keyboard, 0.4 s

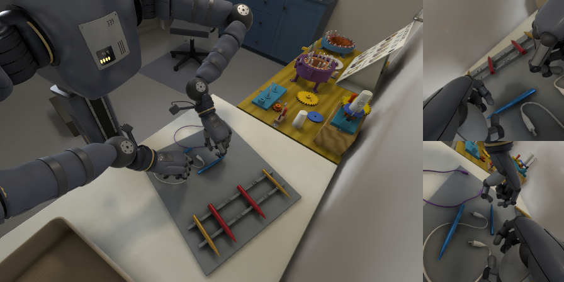R -63 563 335, 16 99 1, 92 -15 37, 10, tips 17 30 106, 18 65 107, 6 43 75, -10 40 66, -22 39 59. L 52 563 419, 8 98 -18, -62 19 76, 8, tips 18 -30 106, 18 -63 108, 6 -44 74, -10 -40 66, -22 -39 59. Base. Camera 603, 6 76 64, 100 -7 0

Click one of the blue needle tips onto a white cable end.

R> a1 f2 w1 L> f1 w1
